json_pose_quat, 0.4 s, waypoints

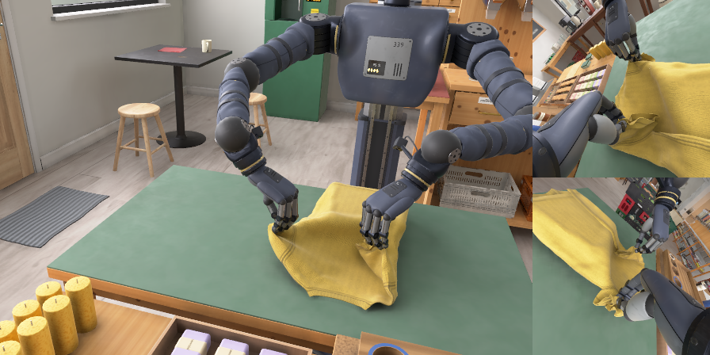R 640 -149 83, 0 0 -100, 0 100 0, 0, tips 15 50 120, 18 59 126, 3 55 126, -13 49 122, -28 51 109. L 632 61 89, 0 0 -100, -62 79 0, 0, tips 15 -48 120, 16 -61 126, 3 -54 123, -13 -52 122, -28 -54 109. Base. Camera 1445 77 583, -86 -28 -43, -32 95 3
{"right": {"position": [0.640, -0.149, 0.083], "rotation": [0.001, -0.001, 1.000, 0.000], "gripper": 0.000, "thumb": [0.015, 0.050, 0.120], "index": [0.018, 0.059, 0.126], "middle": [0.003, 0.055, 0.126], "ring": [-0.013, 0.049, 0.122], "little": [-0.028, 0.051, 0.109]}, "left": {"position": [0.632, 0.061, 0.089], "rotation": [0.000, 0.327, -0.945, 0.001], "gripper": 0.000, "thumb": [0.015, -0.048, 0.120], "index": [0.016, -0.061, 0.126], "middle": [0.003, -0.054, 0.123], "ring": [-0.013, -0.052, 0.122], "little": [-0.028, -0.054, 0.109]}, "base": [0.000, 0.000, 0.000]}

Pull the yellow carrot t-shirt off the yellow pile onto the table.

{"right": {"position": [0.646, -0.155, 0.084], "rotation": [0.001, -0.001, 1.000, -0.001], "thumb": [0.019, 0.072, 0.107], "index": [0.020, 0.035, 0.116], "middle": [0.005, 0.044, 0.120]}, "left": {"position": [0.644, 0.036, 0.084], "rotation": [0.002, 0.414, -0.910, -0.009], "thumb": [0.019, -0.070, 0.108], "index": [0.019, -0.037, 0.117], "middle": [0.005, -0.048, 0.120], "ring": [-0.013, -0.051, 0.122], "little": [-0.027, -0.055, 0.109]}}
